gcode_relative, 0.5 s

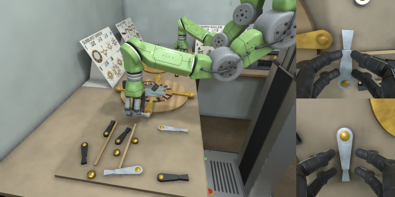R 389 -465 855, 0 0 -100, 97 -24 0, 31, tips 18 -23 146, 18 24 146, -18 23 147, -18 -23 146. L 552 231 870, 0 0 -100, 9 100 0, 12, tips 19 15 145, 18 -13 145, -18 -17 146, -18 18 146. Base. Camera 398 822 1304, 15 -84 -52, -98 -17 0

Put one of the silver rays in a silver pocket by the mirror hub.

T1 G91 G1 X0.2 Y-0.4 Z-0.3 A0.0 B0.0 C0.0 S30.9
T2 G91 G1 X38.0 Y-106.7 Z11.9 A-0.2 B0.0 C38.5 S0.0
T2 M100 (thumb) 0.0 -5.8 -2.8
T2 M100 (index) 0.0 7.9 -4.8
T2 M100 (middle) 0.0 7.0 -5.0
T2 M100 (ring) 0.0 -8.0 -5.0
